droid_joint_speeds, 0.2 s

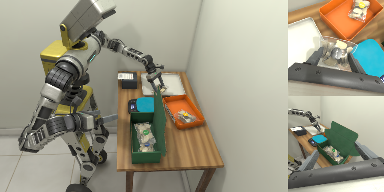R joints -23 32 64 137 -62 87 -62, 276 -295 342, 59 75 -29, 79 -46 41, 110. L joints 6 58 -20 111 -127 56 4, 456 300 85, 52 -24 -82, -43 -90 -1, 75. Torso joints 468. Base. Camera 506 -899 971, -10 77 -63, 98 18 7

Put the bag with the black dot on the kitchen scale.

[0.00, 0.00, 0.00, 0.00, 0.00, 0.00, 0.00, 0.00, 0.06, -0.19, -0.25, 0.52, -0.30, 0.25, 0.16, 0.33, 0.000, 0.000, 0.000, 0.00]
